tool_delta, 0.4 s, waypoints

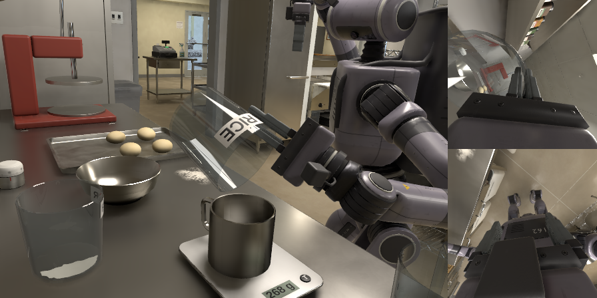R 230 17 1114, 0 100 0, 22 0 97, 94. L 53 121 546, -79 -43 43, 53 -83 15, 9. Camera 1281, 2 31 95, 100 -5 0

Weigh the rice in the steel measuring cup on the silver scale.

R500500500 L469488605530460506491
